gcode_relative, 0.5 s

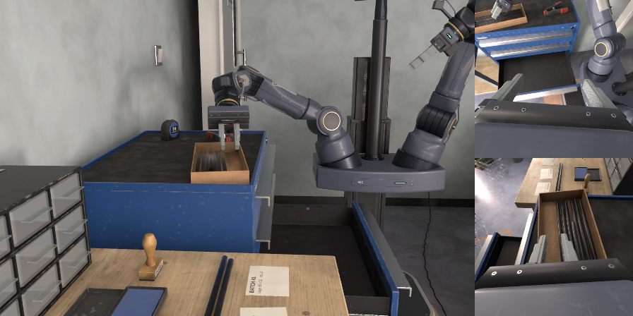R 631 -492 1022, 79 13 -60, 16 -99 1, 26. L 388 20 1209, -13 -73 -68, -97 23 -5, 110. Camera 1728 -350 1252, -97 -11 -24, -11 99 -2

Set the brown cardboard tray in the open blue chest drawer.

T1 G91 G1 X-3.1 Y26.1 Z-0.6 A0.2 B0.8 C-0.1 S25.5
